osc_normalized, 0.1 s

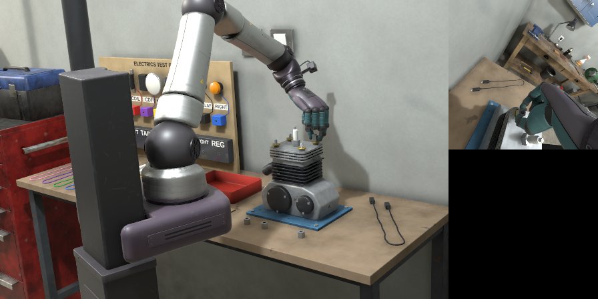R 558 123 1020, 0 0 -100, 12 -99 0, 5, tips 16 32 124, 16 61 125, 6 43 73, -10 40 65, -21 40 59. Base. Camera -523 -1169 1451, 50 82 -26, 84 -54 -7

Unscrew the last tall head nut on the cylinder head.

[-0.001, -0.002, -0.004, 0.002, 0.003, 0.328, 1.00, 0.000, 0.000, 0.000, 0.000, 0.000, 0.000, 0.000, 0.000, -0.007, 0.000, 0.000, -0.007, 0.001, 0.000, -0.009, 0.000, 0.000, 0.000]
